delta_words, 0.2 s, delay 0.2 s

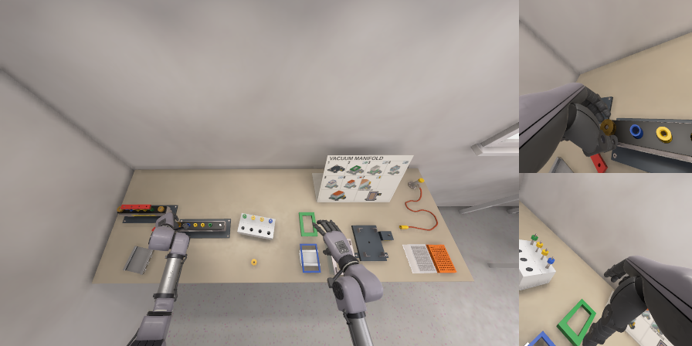R 255 759 100, -9 94 33, -25 -34 91, 96, tips 15 -12 123, 26 105 124, 5 106 125, -16 106 122, -40 102 103. L -400 861 176, 1 100 -1, 57 -1 -82, 34, tips 15 -23 125, 23 -72 125, 5 -71 125, -11 -40 66, -27 -38 59. Base. Head 0 62. Camera 968, 0 88 47, 100 0 0

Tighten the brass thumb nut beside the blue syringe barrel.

R right 0 tipaway 0t500500500 L left 1 up 1 away 2 ccw 48 tipleft 1 close 11t500496500i500507500m500507500r500500500l500500500 B500500500
